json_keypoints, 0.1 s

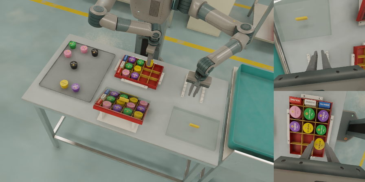R 420 129 73, 0 0 -100, -100 0 0, 46. L 596 447 102, 0 0 -100, 2 -100 0, 17. Base. Camera 1521 318 1277, -57 -13 -81, -33 94 8
{"right": {"points": [419.8, 128.8, 192.8, 453.0, 129.2, 72.8, 386.7, 129.0, 72.8]}, "left": {"points": [595.3, 447.6, 222.1, 596.0, 428.8, 102.1, 595.1, 465.7, 102.0]}, "base": [0.0, 0.0, 0.000]}

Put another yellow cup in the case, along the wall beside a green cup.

{"right": {"points": [419.7, 128.1, 174.9, 452.1, 128.5, 54.9, 387.5, 128.3, 54.9]}, "left": {"points": [595.3, 447.8, 222.0, 596.0, 429.0, 102.0, 595.1, 465.9, 101.9]}}
